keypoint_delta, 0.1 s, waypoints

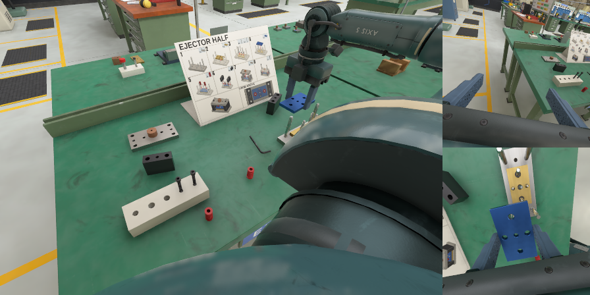R 231 327 527, 1 100 0, 60 0 -80, 56. L -450 232 -187, -19 32 93, 98 0 20, 110. Base. Head -46 45. Camera 496, 0 71 71, 100 0 0

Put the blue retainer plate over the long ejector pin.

R550499515505499491493499509 L500500500 B500500500 E501500
